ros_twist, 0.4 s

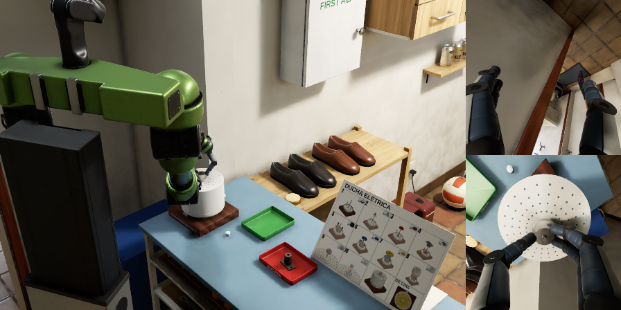R 620 -44 1065, 0 1 -100, -40 91 1, 22, tips 0 -20 144, 12 19 146, -12 19 146. L 532 686 1112, 33 34 -88, -94 6 -33, 126, tips 0 75 145, 12 -74 147, -12 -74 147. Base. Camera -994 -765 2129, 82 30 -49, 34 -94 -2

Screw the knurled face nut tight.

right_twist: {linear: {x: 0.001, y: 0.001, z: -0.002}, angular: {x: 0.01, y: 0.00, z: 1.37}}
right_gripper: {position: 0.029}
right_thumb: {thumb_x: 0.000, thumb_y: -0.026, thumb_z: 0.005}
right_index: {index_x: 0.000, index_y: 0.022, index_z: 0.004}
right_middle: {middle_x: 0.000, middle_y: 0.024, middle_z: 0.005}
left_twist: {linear: {x: 0.000, y: 0.000, z: 0.000}, angular: {x: 0.00, y: 0.00, z: 0.00}}
left_gripper: {position: 0.126}
left_thumb: {thumb_x: 0.000, thumb_y: 0.000, thumb_z: 0.000}
left_index: {index_x: 0.000, index_y: 0.000, index_z: 0.000}
left_middle: {middle_x: 0.000, middle_y: 0.000, middle_z: 0.000}
cmd_vel: {linear: {x: 0.000, y: 0.000}, angular: {z: 0.000}}
